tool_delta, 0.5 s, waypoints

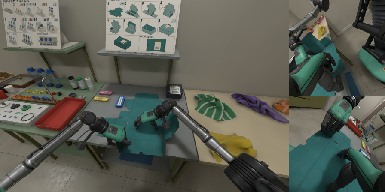R 11 546 361, -3 100 2, -99 -3 10, 96, tips 15 -13 122, 21 106 124, 4 107 125, -13 107 122, -28 103 103. L -126 529 250, 0 100 1, -100 0 8, 23, tips 17 -20 107, 17 -73 108, 6 -44 74, -10 -40 66, -22 -39 60. Base. Head 4 38. Camera 561, 0 63 77, 100 0 0

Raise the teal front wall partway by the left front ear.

R503495514503502500492t504504501i499500500m501483502r500499500l500502500 L499500501500500500492t500496500i501510500m500500500r500500501l500500501
